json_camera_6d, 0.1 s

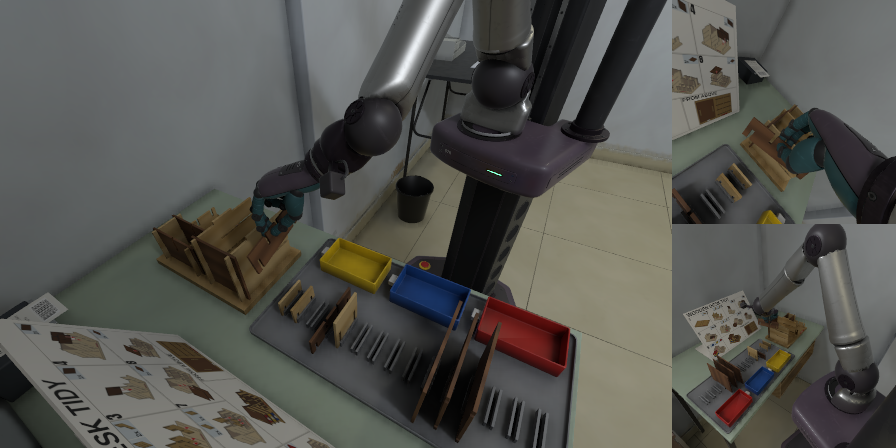R -98 11 553, -16 75 64, -97 -24 4, 0, tips 19 50 119, 21 65 127, 4 61 126, -10 40 66, -22 39 60. Base. Camera 558, -5 -75 -66
{"arm": {"position": [-0.098, 0.011, 0.553], "rotation": [-0.181, 0.614, -0.769, -0.971, -0.237, 0.039], "gripper": 0.000, "thumb": [0.019, 0.050, 0.119], "index": [0.021, 0.065, 0.127], "middle": [0.004, 0.061, 0.126], "ring": [-0.010, 0.040, 0.066], "little": [-0.022, 0.039, 0.060]}, "base": [0.000, 0.000, 0.000]}

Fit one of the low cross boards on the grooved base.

{"arm": {"position": [-0.128, -0.009, 0.573], "rotation": [0.028, 0.593, -0.805, -0.982, -0.135, -0.133], "gripper": 0.000, "thumb": [0.019, 0.060, 0.113], "index": [0.021, 0.057, 0.125], "middle": [0.005, 0.056, 0.123], "ring": [-0.010, 0.040, 0.067], "little": [-0.021, 0.039, 0.060]}, "base": [0.000, 0.000, 0.000]}
